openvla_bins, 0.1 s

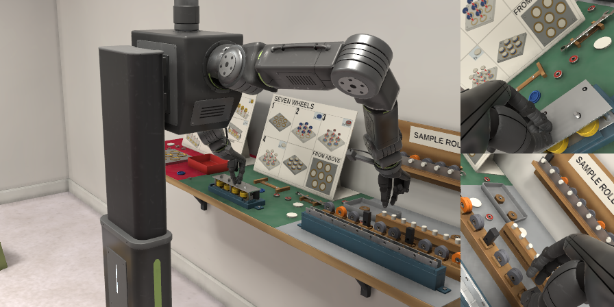R 394 120 1414, 0 96 26, 60 -21 77, 16, tips 12 25 104, 20 54 105, 5 54 106, -8 33 55, -18 33 50. L 22 87 1833, 1 97 25, -74 18 -65, 0, tips 13 -31 105, 21 -43 106, 4 -45 105, -9 -35 49, -18 -34 45. Base. Camera 640, 1 -96 -27

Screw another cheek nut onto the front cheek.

128 128 128 128 128 128 52 128 128 128 128 128 128 128 128 128 128 128 128 128 128 128 128 128 128 129 167 139 0 128 128 128 128 128 128 128 128 128 128 128 128 128 128 128 128 128 128
